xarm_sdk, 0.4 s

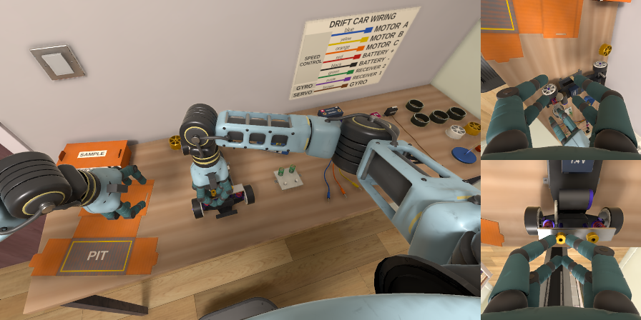R 407 -39 136, -18 0 -98, 1 -100 0, 10, tips 19 -13 131, 19 14 131, -19 7 130, -19 -5 131. L 435 140 202, 37 -26 -89, 88 -22 43, 36, tips 19 26 131, 19 -26 131, -19 -26 132, -19 26 131. Base. Head -17 53. Camera 125 -21 656, 58 -18 -80, -29 -96 0
right.set_servo_cartesian([406.7, -38.5, 136.1, 179.9, 10.1, 0.4])
right.set_gripper_position(79)
right.move_thumb(18.6, -13.1, 131.1)
right.move_index(18.6, 13.5, 131.2)
right.move_middle(-18.6, 6.6, 130.4)
right.move_ring(-18.6, -4.6, 130.5)
left.set_servo_cartesian([434.6, 140.2, 201.8, 154.4, 8.7, 71.9])
left.set_gripper_position(275)
left.move_thumb(18.7, 26.2, 131.3)
left.move_index(18.6, -26.1, 131.1)
left.move_middle(-18.6, -26.4, 131.6)
left.move_ring(-18.6, 26.3, 130.9)
base.move(0.0, 0.0, 0.0)
head.move(-17.1, 52.7)

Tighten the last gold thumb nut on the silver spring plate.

right.set_servo_cartesian([415.7, -24.2, 136.7, 179.8, 10.0, -61.4])
right.set_gripper_position(0)
right.move_thumb(18.6, -4.8, 127.6)
right.move_index(18.6, -0.1, 125.8)
right.move_middle(-18.6, -4.6, 124.6)
right.move_ring(-18.6, 8.0, 124.3)
left.set_servo_cartesian([434.6, 140.0, 201.8, 154.4, 8.7, 71.9])
left.set_gripper_position(277)
left.move_thumb(18.7, 25.6, 131.3)
left.move_index(18.6, -25.8, 131.0)
left.move_middle(-18.6, -25.9, 131.5)
left.move_ring(-18.6, 26.5, 130.8)
